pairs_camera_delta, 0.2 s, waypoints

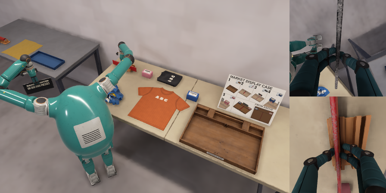R -212 -321 2193, 2 71 71, 48 -63 61, 11, tips 0 -13 145, 12 20 148, -12 10 144. L -891 -114 1761, 1 71 71, -47 -62 63, 2, tips 0 9 146, 12 -10 146, -12 -10 146. Base. Camera 2176, -1 -71 -71

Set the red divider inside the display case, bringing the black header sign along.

R: position x=+0 y=-15 z=-15 rotation rx=+0.0 ry=-0.1 rz=+0.1 grip=-11 thumb thumb_x=+0 thumb_y=+24 thumb_z=-14 index index_x=+0 index_y=-25 index_z=-11 middle middle_x=+0 middle_y=-12 middle_z=-5 | L: position x=+0 y=+0 z=-1 grip=-2 thumb thumb_x=+0 thumb_y=-22 thumb_z=-11 index index_x=+0 index_y=+20 index_z=-11 middle middle_x=+0 middle_y=+20 middle_z=-11 | base forward=+0 left=+0 turn_left=+0.0
